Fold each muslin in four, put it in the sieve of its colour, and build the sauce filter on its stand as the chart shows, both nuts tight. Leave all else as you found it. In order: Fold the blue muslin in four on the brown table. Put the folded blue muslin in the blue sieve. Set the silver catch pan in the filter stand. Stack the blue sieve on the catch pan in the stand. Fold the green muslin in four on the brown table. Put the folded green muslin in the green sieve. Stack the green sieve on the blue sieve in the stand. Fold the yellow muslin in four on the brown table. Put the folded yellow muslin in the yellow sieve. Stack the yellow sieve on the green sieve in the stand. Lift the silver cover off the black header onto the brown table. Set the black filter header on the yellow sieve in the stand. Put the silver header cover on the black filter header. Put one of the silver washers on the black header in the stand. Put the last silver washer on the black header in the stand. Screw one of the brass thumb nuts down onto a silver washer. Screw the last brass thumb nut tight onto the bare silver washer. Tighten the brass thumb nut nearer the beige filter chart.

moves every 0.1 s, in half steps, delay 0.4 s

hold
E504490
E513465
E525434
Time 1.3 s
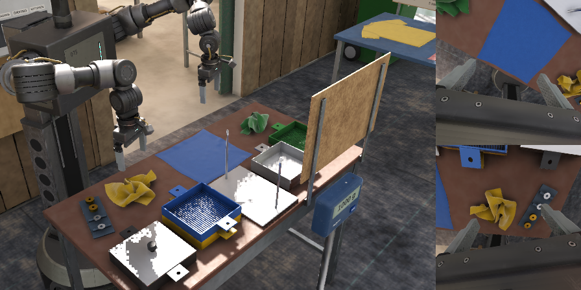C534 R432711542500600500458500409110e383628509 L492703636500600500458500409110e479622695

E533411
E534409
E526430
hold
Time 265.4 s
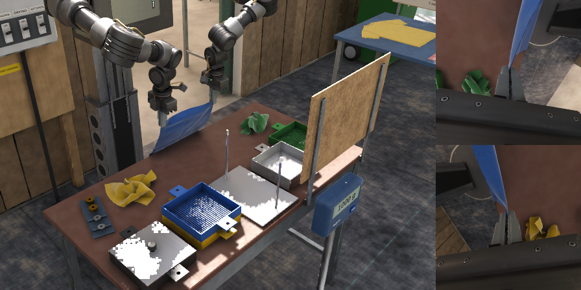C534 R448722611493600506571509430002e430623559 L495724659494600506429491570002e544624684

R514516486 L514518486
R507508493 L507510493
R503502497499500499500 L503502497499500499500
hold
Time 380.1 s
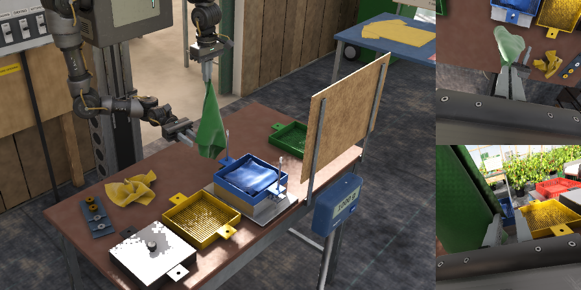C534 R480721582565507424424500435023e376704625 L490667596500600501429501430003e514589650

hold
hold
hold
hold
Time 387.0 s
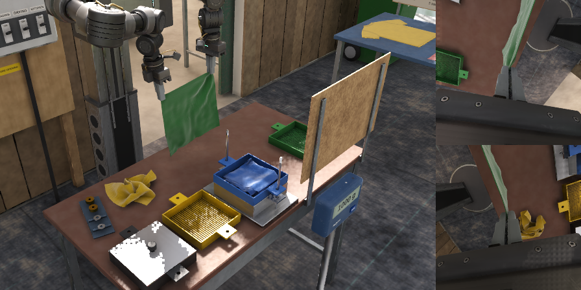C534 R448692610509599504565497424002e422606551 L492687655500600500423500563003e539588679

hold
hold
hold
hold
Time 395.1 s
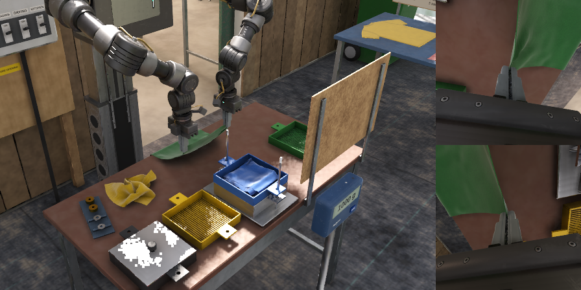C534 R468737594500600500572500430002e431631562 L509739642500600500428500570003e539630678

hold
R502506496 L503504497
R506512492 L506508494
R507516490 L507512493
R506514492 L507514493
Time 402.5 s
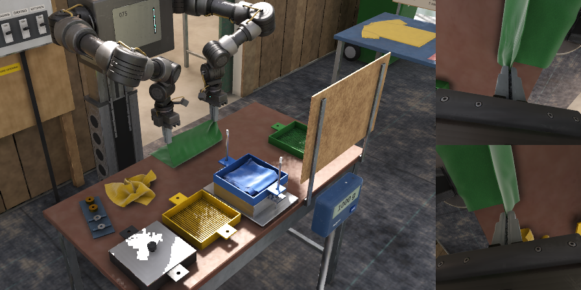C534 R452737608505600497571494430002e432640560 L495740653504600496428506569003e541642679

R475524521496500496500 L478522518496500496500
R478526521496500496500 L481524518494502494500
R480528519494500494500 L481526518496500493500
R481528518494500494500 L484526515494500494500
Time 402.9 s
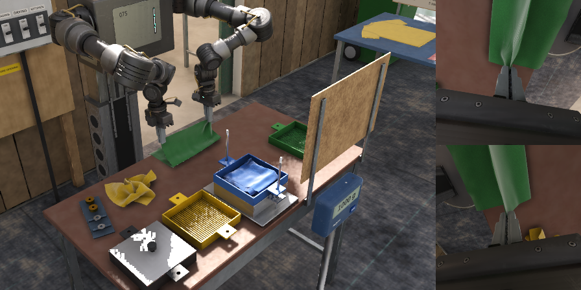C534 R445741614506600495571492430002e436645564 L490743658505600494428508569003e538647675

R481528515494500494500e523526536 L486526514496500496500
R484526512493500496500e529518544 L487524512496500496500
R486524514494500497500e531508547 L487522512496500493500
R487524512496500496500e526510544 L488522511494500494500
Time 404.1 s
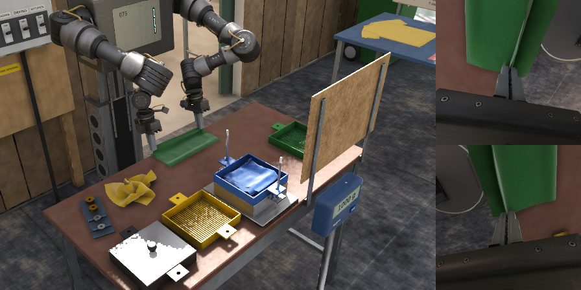C534 R436757623516598485570478432002e447660584 L481757666515598485430521568002e525664663

hold
hold
R500500500
R499500501 L500500503
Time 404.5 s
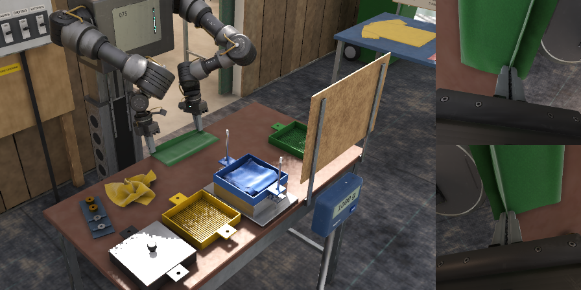C534 R434760624518597484569476432002e448664588 L480760667517597483430524568002e522666660

R496502504499500501500 L497500506500500497500
R494504506499500501512 L496500507500500497512
L494500506
R494500503500500500514 L494500506500500500513
R494500506 L491500508e482500484
R490500510 L488500511e474498475
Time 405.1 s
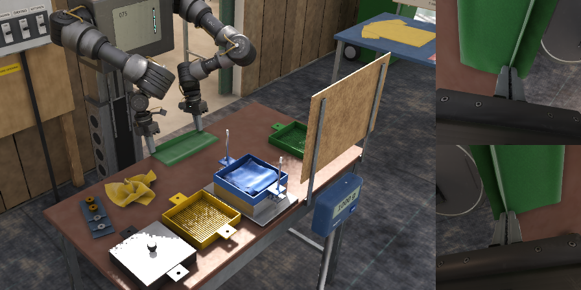C534 R434760624518597483569476432002e448664589 L480760667517597483430524568002e521667660

R487500512 L487500512
R486500514 L484500512500500500503
R488500511 L486500514e462504472
R491494508504504499505 L488494511503502500500e467494471
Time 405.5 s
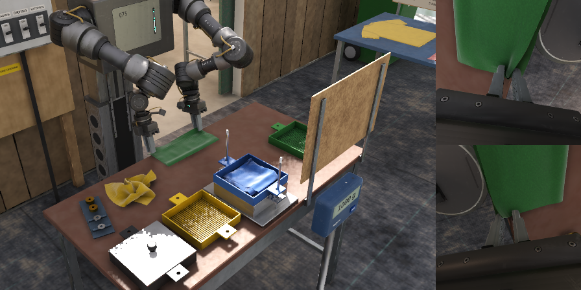C534 R433760625517597483569476432016e449665590 L478760668518597483431525568016e518667657

R491484505514512497500 L489484508504506502500e481484477
R490466501523518495508 L489466505507510502506e489470477
R489448497528520492500 L489448503508512503500e478438463
R490448498524516493500 L490450501506512503500e473434460
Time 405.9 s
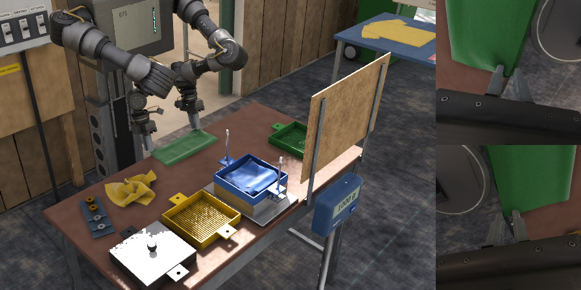C534 R431760627517597483569476432016e450667594 L476760671517597483431525568019e511668652

R496468498513510496500 L494470500
hold
L500500503
L503500503
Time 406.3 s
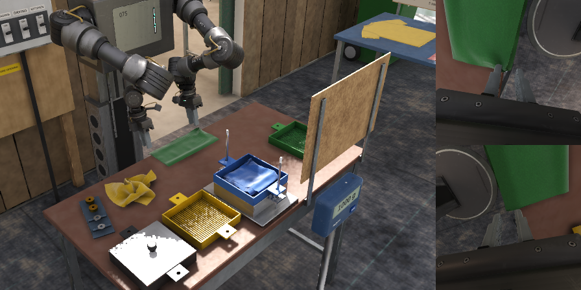C534 R429754628519598494561483423024e447663585 L474754672515598486434521572025e507662647

hold
hold
hold
R497500500 L499500499
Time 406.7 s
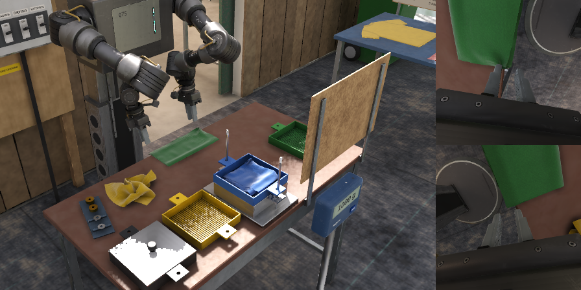C534 R428750628521598498558486419024e445660580 L473750672514598486436520575025e504657644

hold
hold
R499502499 L499500499
hold
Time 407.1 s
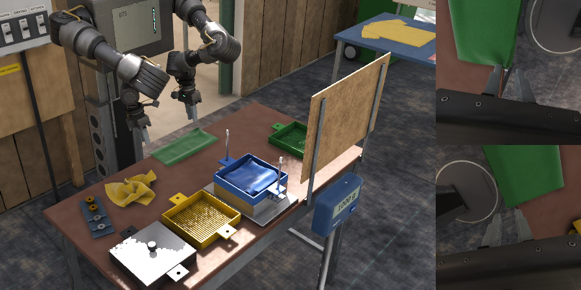C534 R428750628521598498558486420024e445660580 L473750672514598486436520575025e504657644

R500500500
hold
R499498499506504500500 L499496493503504500500
R494496497511510500500 L499490484503510500500
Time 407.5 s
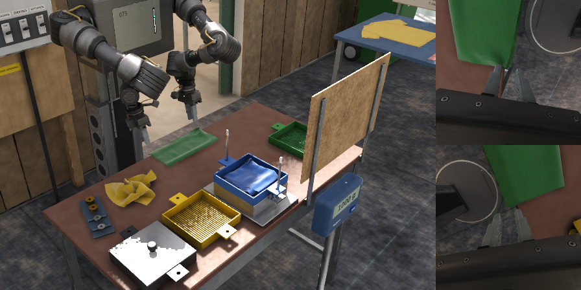C534 R428750628521598498558486420024e445660580 L473750672514598486436520575025e504656644

R492494494518518499500 L498482472506518500500
R490492493523524498503 L495478463506524500503
R490492493526526498500 L495478460506526500500
R489492494526526498500 L492478460504526502500
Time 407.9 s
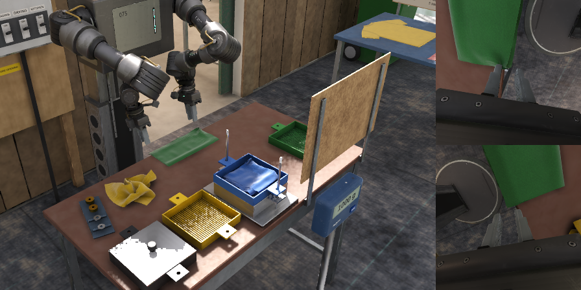C534 R428750628521598499557487419024e444661579 L473750672514598486437519575025e505656644

R489492494526526498500 L492480460504526502500
R492494494526526498500 L494480462506526500500
R493494496526526498500 L494482462506526500500
R493496496526528498500 L491484462506526500500
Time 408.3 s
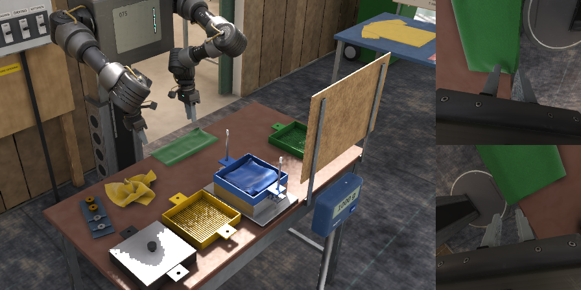C534 R426749626522597510545499411027e427664561 L472746665512599488448516584028e511649646

R493496496526528498500 L492486460506524500503
R494496494526526498503 L492488463506526500500
R493496496527526496500 L492490463504526502500
R494496497527526496500 L491492462504526502500
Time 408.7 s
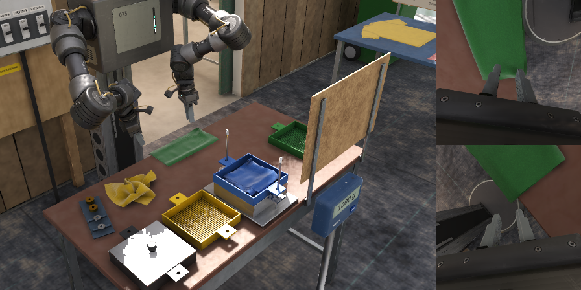C534 R424748625526594522528514405027e401669547 L471743658510599490464513592028e514643648

R496496498526526498500 L490494460506526500500
R497496497526526498500 L488494462506526500500
R497498497528526498500 L488498462506524500500
R497500497530524496500 L490500460504524502503
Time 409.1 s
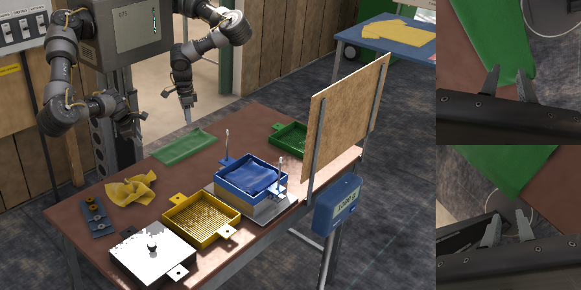C534 R423747624532589532511530405030e376673543 L469740650508599492481509598031e515639648

R497500500528522495500 L488502459503524500500
R497502500528522495500 L488502459503524500500
R496506501530522496500e462502509 L484502457504524502500e476492484
R497508500530522496500e454504513 L484502457506524500500
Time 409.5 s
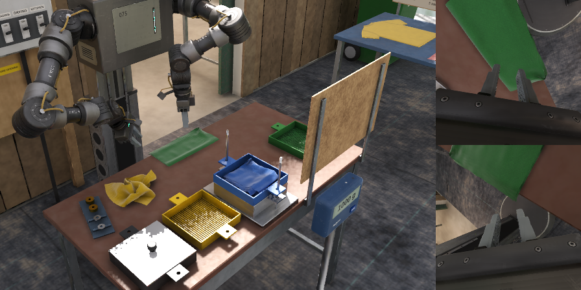C534 R422747624540582541495547412030e359674544 L467739642506600495498505600031e514637647

R497510500528522495500e454510519 L485502456506524500500
R494512500528522495500 L484504454504524502500
R493516501528522495500e476508512 L483506459504524502500e482518490
R496514501528522495500e470516521 L484506460504524502500e483526491
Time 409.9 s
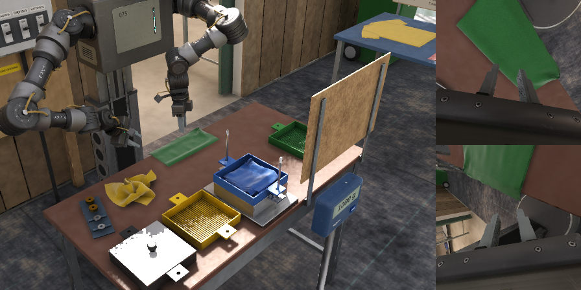C534 R422747624549572550484564425030e347675546 L464740634505600497515502599034e511637645

R497514503528522495500 L485506461504524502500e478524488
R496516501528522495500 L484508463504524502503
R496516501528522495500 L484506466503524500500
R497516503528522495503 L485508470503522500500e473510487
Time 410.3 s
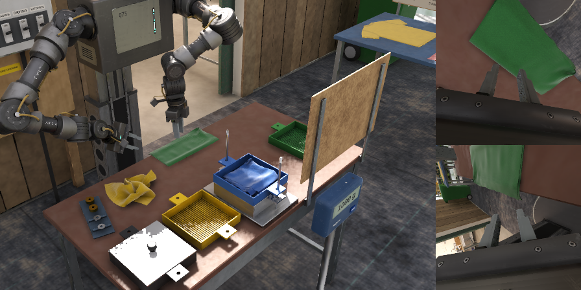C534 R421750623559560555476578442030e339676549 L461740625505600500531499595034e506637641

R500516503528522492500 L488508476504522499500e476512490
R503514503523522489500 L489510480504520499500
R503514503517524483500 L491510481504516499500
R503514503513526479500 L491514481503514500500e478518491
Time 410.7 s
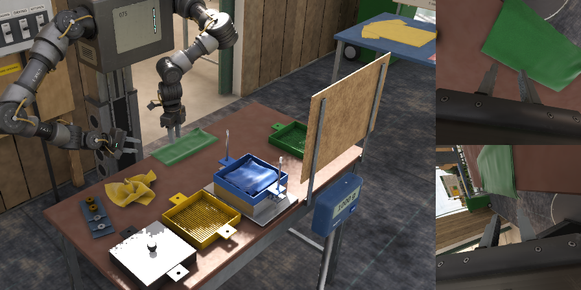C534 R420753624569547556471588462030e334681553 L458742618504600502547496588037e501640639

R503516503513526476500 L490516484504514499500e482526495
R504516502510526476500 L490520487503514497500e479528495
R506518503510526476500 L492522489503512497500
R504516504512526478500 L492520489501512499500
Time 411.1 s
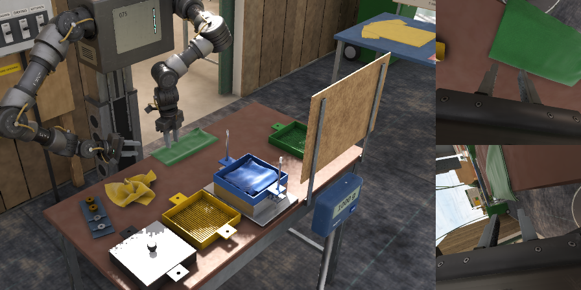C534 R421756624580532551473595481033e331687559 L456744613505600505558493581037e496642637

R504516504510522482500 L495518491501510499500
R503510503506516486500 L496514496501508499500
R501506501503510492500
hold
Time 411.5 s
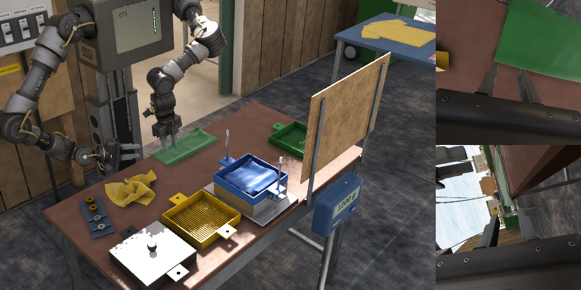C534 R421759624591515538487599493033e329698570 L454747610507600507565491575037e491647635

hold
hold
hold
hold
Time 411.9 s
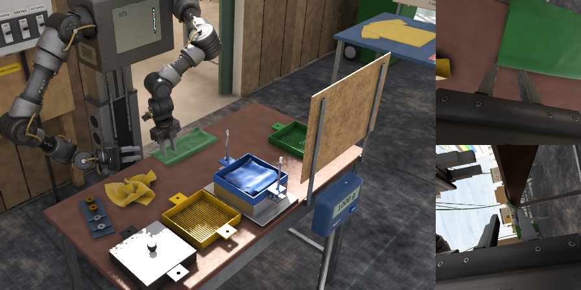C534 R422761625596503528497600499033e328705580 L453750609508599508569489571037e488649635

hold
R503500500 L501500501
L503500503
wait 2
L500500500
hold
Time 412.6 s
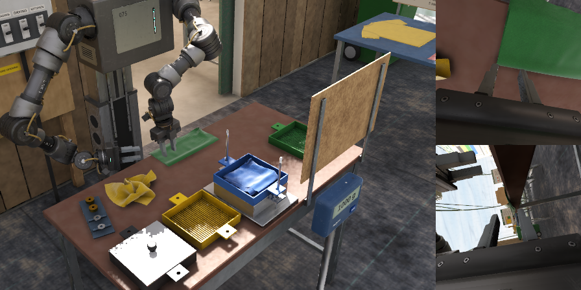C534 R422761625596503527497600499033e328706580 L453750609508599507569489571037e488648635

R503500503 L499504499
R506504506 L500510497e500516503
R511506509 L499520496e500526506
R518508510500500497500 L497526494500500503500e501532507
R522506512 L497526494e497530506
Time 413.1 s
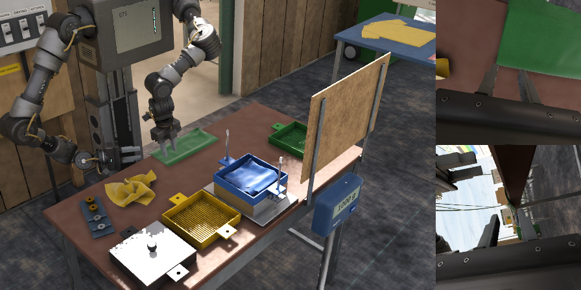C534 R422761625596503527497600499033e328706580 L453750609508599507569489571037e489648635

R524504513 L500524497
R524502510 L500520500
R525500512 L500518500e498520504
R527498510 L499516499e501522507
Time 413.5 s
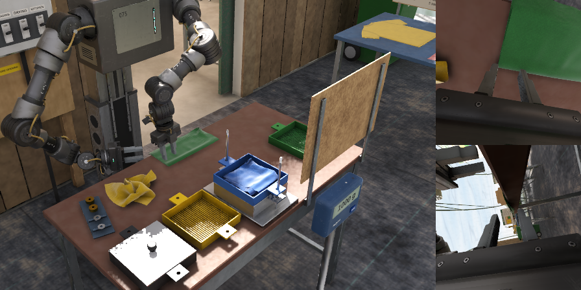C534 R425762627596502527498600499033e330707581 L453754608507599507569490571037e488653635

R528498509 L500514500e501524507
R527498508 L501510501e500516506
R522498506 Le500510503
R513500505 L500502500
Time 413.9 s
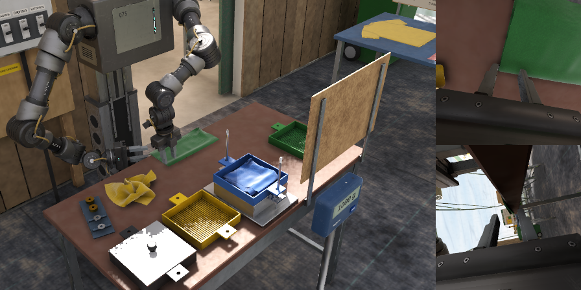C534 R429763629596502527498600499033e333710583 L453758608507600507569490571037e487657636

hold
hold
hold
L500500500
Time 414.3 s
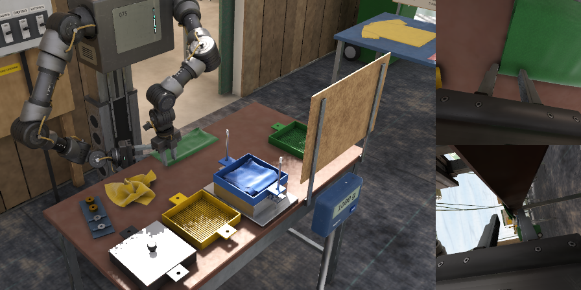C534 R434762630596502527498600499033e336712584 L453760608507600507569490571037e487661637

R500500500500500500467
hold
hold
hold
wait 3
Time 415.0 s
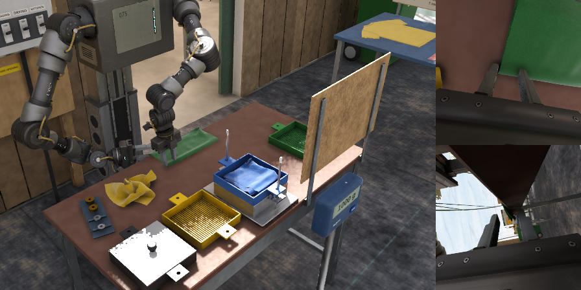C534 R434763630596502527498600499031e336712584 L453760608507600507569490571037e487661637

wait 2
L500504500
L501506501
L501506501
L501506501
L500506500
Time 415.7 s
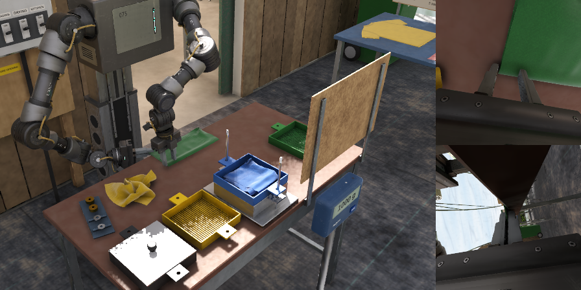C534 R434763630596502527498600499003e336712584 L453760608507600507569490571037e487661637

L500506500
L500506500
L501508501
hold
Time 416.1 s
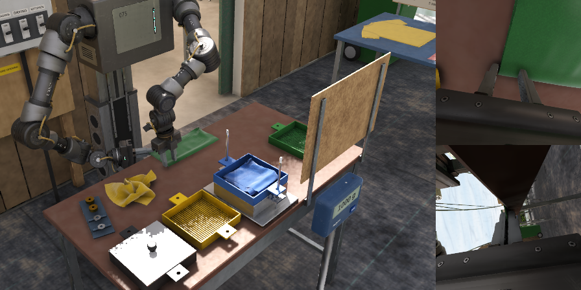C534 R434763630596502527498600499003e336712584 L453762608507600507569490571037e487662637

hold
hold
L501506501500500500500
L501506501499500501500
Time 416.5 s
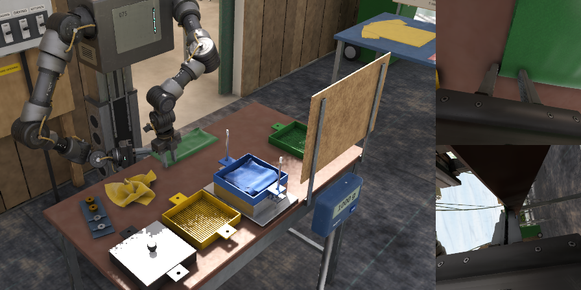C534 R434763630596502527498600499003e336712584 L453762608507600507569490571036e487662637

L501506501497500503500
L501504501497500503500
hold
hold
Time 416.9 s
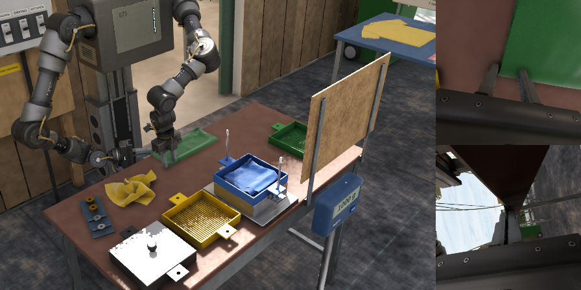C534 R434763630596502527498600499003e336712584 L453762608506600506570491571036e488662638

L500504503500500500496
L500506503
hold
L501504501501500499497
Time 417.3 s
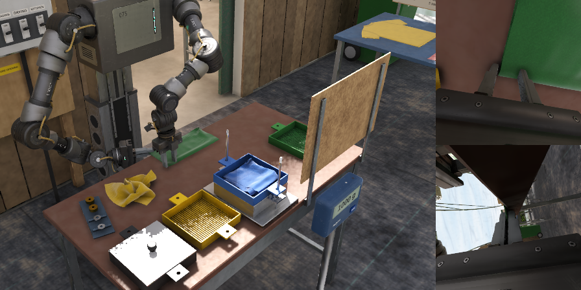C534 R434763630596502527498600499003e336712584 L453762608504600504570494571037e490662639

hold
L501506501
L501506501501500499497
hold
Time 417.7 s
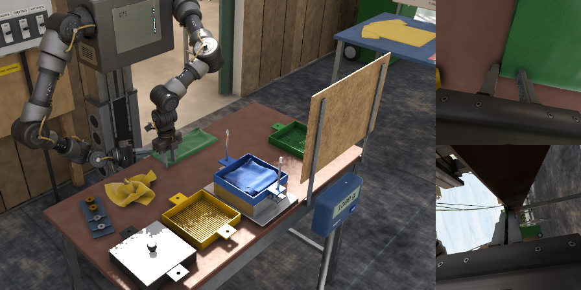C534 R434763630596502527498600499003e336712584 L453763608503600503570495572033e491663639

L504504504501500499497
hold
L503506503501500499497
hold
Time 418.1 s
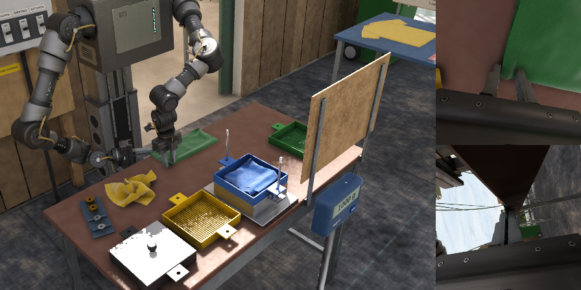C534 R434763630596502527498600499003e336712584 L452763608504600504570495572028e490663639

L503506503501500499497
hold
L503504503500500500496
hold
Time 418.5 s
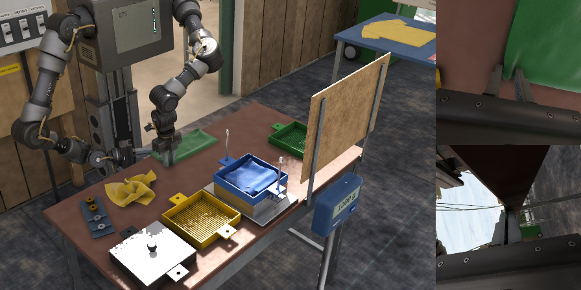C534 R434763630596502527498600499003e336712584 L452763608504600504570495572023e490663639

L501506501
hold
L501506501500500500496
hold
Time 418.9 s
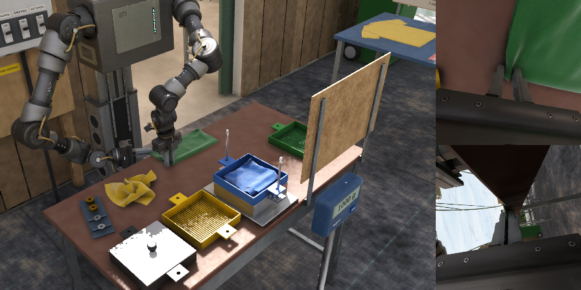C534 R434763630596502527498600499003e336712584 L453763608504600504570494572016e490663639

L500504500
hold
L500506500500500500497
L500506500500500500505
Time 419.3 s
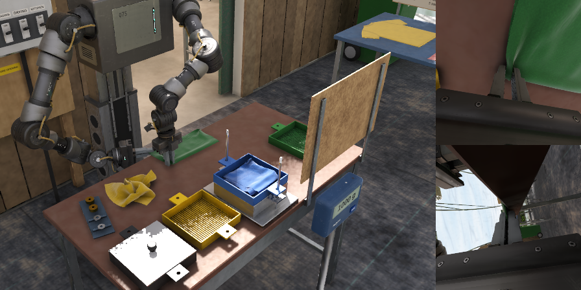C534 R434763630596502527498600499003e336712584 L453763608504600504570494572013e490663639

hold
hold
L499504499500500500490
hold
